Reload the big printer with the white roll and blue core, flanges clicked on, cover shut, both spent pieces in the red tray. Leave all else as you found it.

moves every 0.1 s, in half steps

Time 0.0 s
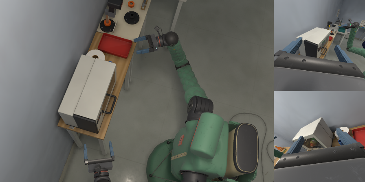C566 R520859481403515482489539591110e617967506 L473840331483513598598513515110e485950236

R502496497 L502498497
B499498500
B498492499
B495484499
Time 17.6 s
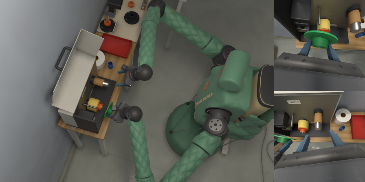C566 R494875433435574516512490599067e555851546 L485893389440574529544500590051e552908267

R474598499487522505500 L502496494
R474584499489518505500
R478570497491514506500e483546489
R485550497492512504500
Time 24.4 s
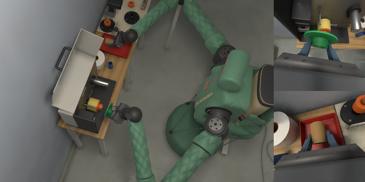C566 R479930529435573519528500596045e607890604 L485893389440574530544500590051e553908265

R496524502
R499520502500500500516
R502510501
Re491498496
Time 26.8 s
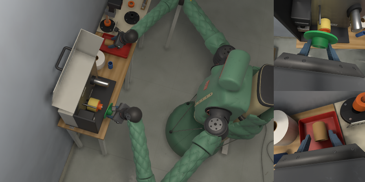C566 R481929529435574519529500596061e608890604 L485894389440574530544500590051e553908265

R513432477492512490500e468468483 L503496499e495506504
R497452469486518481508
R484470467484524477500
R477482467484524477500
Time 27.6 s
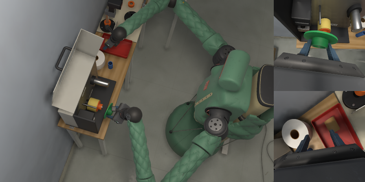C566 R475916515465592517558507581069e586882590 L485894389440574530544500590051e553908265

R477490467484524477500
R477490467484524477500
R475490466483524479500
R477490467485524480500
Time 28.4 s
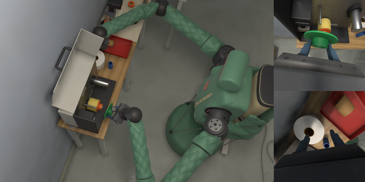C566 R465913502497600502581501558069e568882573 L485894389440574530544500590051e553908265

R497496493498504496500
Re491498489
R503496502
hold
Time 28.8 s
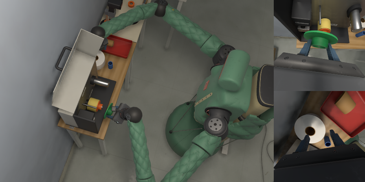C566 R464913501500600501583500556069e566881571 L485894389440574530544500590051e553907265

R502500501
R502508501
R502520501
R502532504
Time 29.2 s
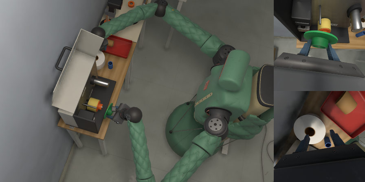C566 R464915501500600501583500556069e567882571 L485894389440574530544500590051e553907265

R502540504
R503546502
R503544502497500501500
R503534502
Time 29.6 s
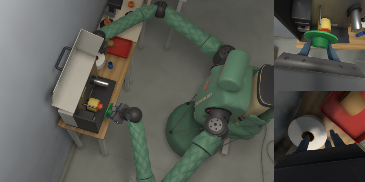C566 R464925501500600500583500556069e567887573 L485894389440574530544500590051e553907265

R502522501
R503508499
hold
R502498501
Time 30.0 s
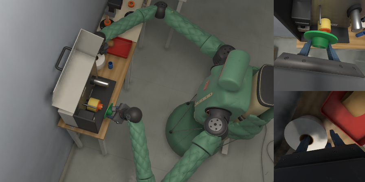C566 R464929501500600499583500556069e568889573 L485894389440574530544500590051e553907265

R502498501500500500460
R502498501500500500460
R502496501500500500460
R502496501500500500460
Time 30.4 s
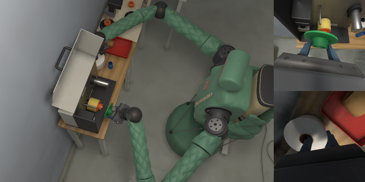C566 R464929501500600500583500556048e567889573 L485894389440574530544500590051e553907265

R503494502500500500490
R504478501500500500490
R504458501500500500490
R506434499
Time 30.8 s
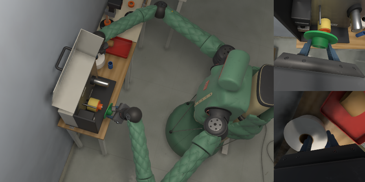C566 R464926501501600500583499556048e567887572 L485894389440574530544500590051e553907265

R508418498501500503500
R514414497501498506500
R522420493502496511500
R538444487505492518500
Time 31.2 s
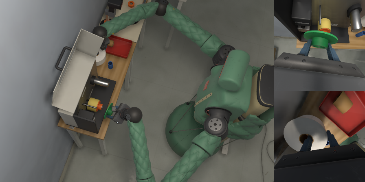C566 R466910500497600502582501557048e568880573 L485894388440574530544500590051e553907265

R552462480510488524500
R561478474512486528500
R564484471515484532500
R562488472513486531500
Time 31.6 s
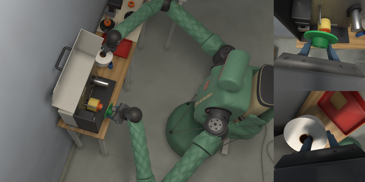C566 R478905495477597510575511566048e575877580 L485894389440574530544500590051e554907265

R565488469513484531500 L502496501
R564488471513484531500e524496521
R562488470513484531500e520494516
R556488468515486532500e514496512
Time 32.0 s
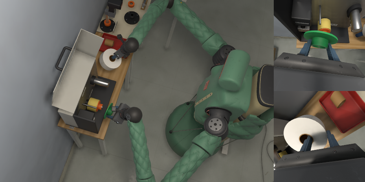C566 R492903488454587517563519575048e581875586 L485894389440574530544500590051e553908265

R548488465517486531500e502496501
R540488462519486530500e493494493
R533490459517488528500e486494488
R528490456519488530500e477492477
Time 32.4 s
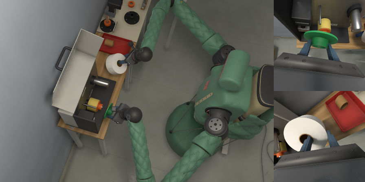C566 R500902480434571522550520584048e581872585 L485894388440574530544500590051e553908265

R523488455521488529500e472490474
R517488454521490529500e464490464
R511488452521490529500e460490456
R507488447521490529500e458484455
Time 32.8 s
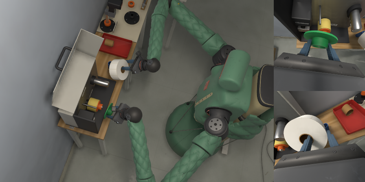C566 R503900469418551527539515591048e574868577 L485894389440574530544500590051e553907265

R506490448522490527500e461462447
R504488445524492529500e460426431
R501486442523492530500e463402416
R497486437520492531500e463398402
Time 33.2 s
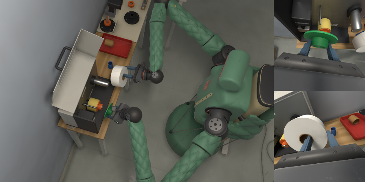C566 R503899459409531529532506594048e565853563 L485894389440574530544500590051e553907265

R491488438519494530500e464402386
R481488439514496529500e467406378
R477488445509498526500e474422383
R481490460505500518500e480450409
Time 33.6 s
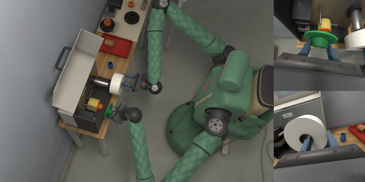C566 R499897444404505528528500596048e559832538 L485894388440574530544500590051e553908265

R488490475502500511500e487474441
R494492491e493492471
R501494498498500503500e494502484
R503494502498500503500e493508493
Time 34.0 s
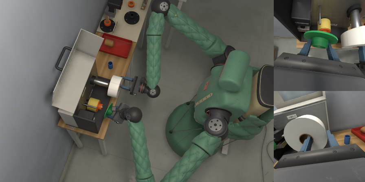C566 R497897440404501528528500596048e558827530 L485894389440574530544500590051e553908266

hold
R502496501498500503500
hold
hold
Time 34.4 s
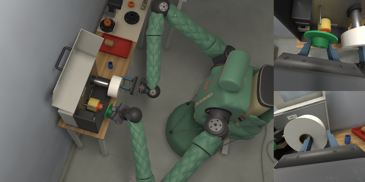C566 R497897440404500528528500596048e558827530 L485894388440574530544500590051e553907265

R494494505e498498492
R483496508e502488487
R480494508499500504500e503484485
R480494508e503486485
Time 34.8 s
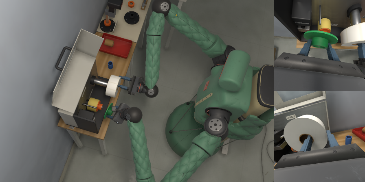C566 R494897441404500528528500596048e559824528 L485894389440574530544500590051e553908265

R474494509e500496493
R466494511e496506502
R465494512e494512505
R472494512e494512505
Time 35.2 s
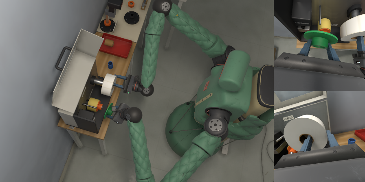C566 R486897443404499528528500596048e560823528 L485894389440574530544500590051e553908266

R485494507
R498494503
hold
hold
R502496501500500500518
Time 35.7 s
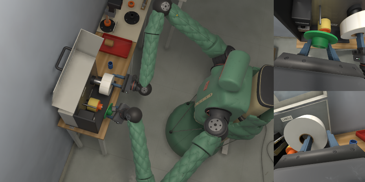C566 R484897444404499528528500596048e560823528 L485894388440574530544500590051e553908265

hold
R503496502
hold
hold
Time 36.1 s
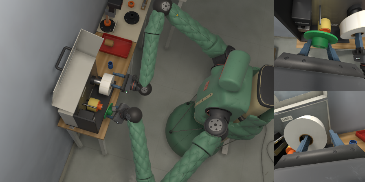C566 R484897444404500528528500596066e560823529 L485894389440574530544500590051e553908266

hold
hold
hold
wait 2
R511496498
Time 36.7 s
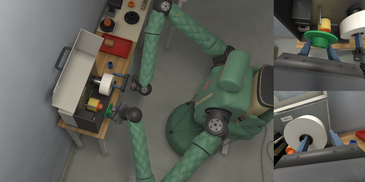C566 R484897444404499528528500596066e560823529 L485894389440574530544500590051e553908266

R526496494
R542498499499500497500 L504496508
R551498513496500492500e508498517 L508498520500496500500
R553500536494500484500e523494545 L513500541500494500500
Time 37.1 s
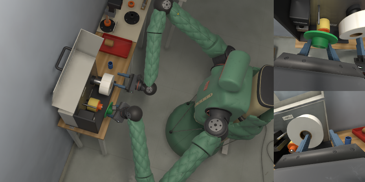C566 R492897444404502528528500596066e561822530 L485894390440574530543499590051e551908267

R550502561493500476500e542496577 L520504562499492502500
R541504574491500470534e552500594 L524508579499492502500
R535504573489500466500e558502596 L524508592500490500500
R524504560489500466500e553504582 L524508592500488500500
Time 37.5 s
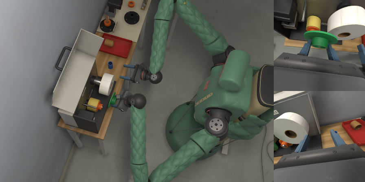C566 R501899460408528526528501596083e573820550 L490896409438574525536500593051e538911282

R518506551490500464500e549510570 L527512591500488500500
R514504543490500464500e546508560 L524508589500490500500
R512504540490500464500e542510553 L519508586500490500500
R508504534491500467500e536510546 L500504570500492500500e460482565
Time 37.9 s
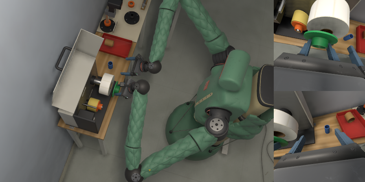C566 R504900469418553524528500596100e585820564 L494899428436574520529500596051e525913303

R507504532490500472500e529512539 L473500542e481468528
R506500526493500476500 L458496522e491484513
R505498518495500482500 L459496513
R503500509497500491500 L467496509
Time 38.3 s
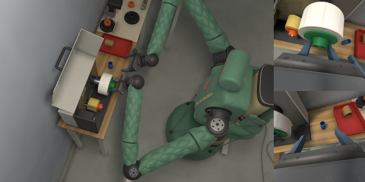C566 R504901474427565521528500596100e591821571 L487899433436575519528500596051e521908308

R502498504498500496500 L477496506
L478496507
L476496507
L473496511
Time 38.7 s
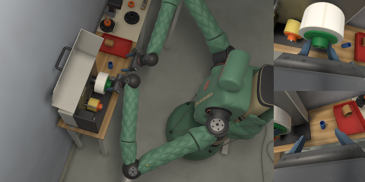C566 R504901474428567520528501596100e592821572 L480899434436575519528500596051e521908309

L473496511
L479496510
L483496508
L487496505
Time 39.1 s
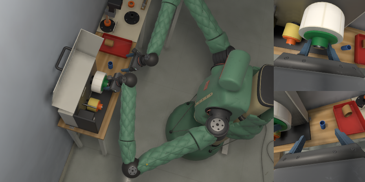C566 R505901474428567520528501596100e592821572 L476899435437575519528500596051e520908311

L483496508501500503500
R501500503 L483496508
hold
L485496507
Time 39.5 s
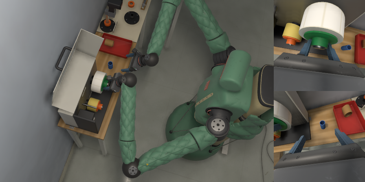C566 R505901474428567520528501596100e592822572 L476899435437575519528500596051e520908311

L492496504
L498496503
L503496502
L506496502
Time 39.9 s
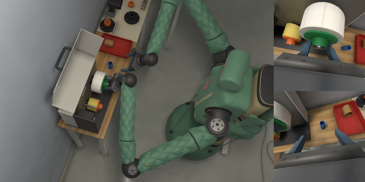C566 R504902475429567520528501596100e592822572 L476899435437575519528500596051e520908311

hold
hold
hold
hold
R503498499
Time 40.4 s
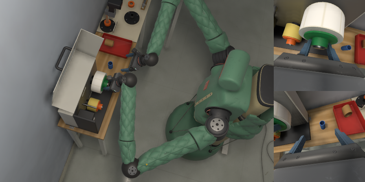C566 R504901474428567520528501596100e592821572 L476899435436575519528500596051e520908311

hold
hold
R504496501
hold
L503496499500500500500
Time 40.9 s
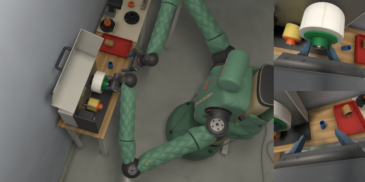C566 R505901474428567520528501596100e592821572 L476899435436575519528500596051e520908311

hold
hold
hold
L503496502500500500518
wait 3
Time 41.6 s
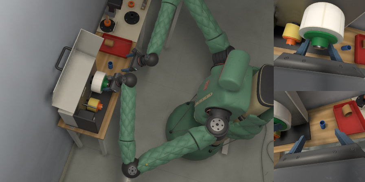C566 R505901474428567520528501596100e592821572 L476899435436575519528500596069e520908311

L503498499
L515494496
L532490493501500503500
L545494477
